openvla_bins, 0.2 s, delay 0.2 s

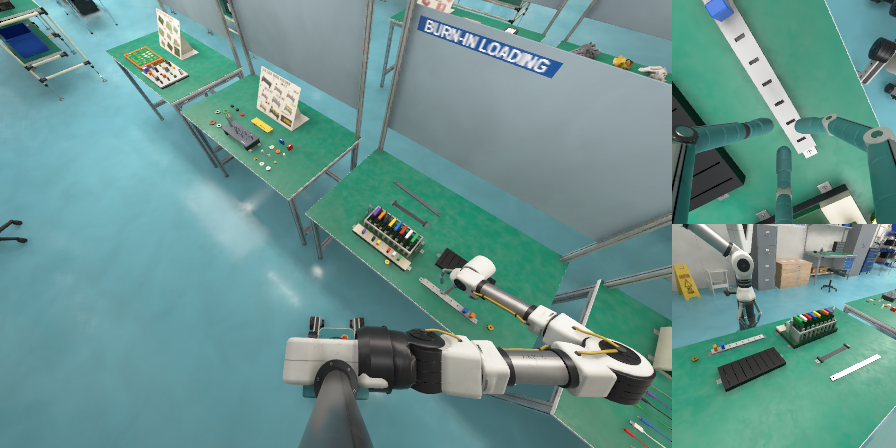R 511 294 1077, -1 46 89, -98 -18 9, 25, tips 0 -19 200, 16 10 200, -16 9 199. Base. Camera 1198, -1 -48 -88

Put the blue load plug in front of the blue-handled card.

153 152 123 127 129 127 35 128 128 128 128 128 128 128 128 128 128 128 128
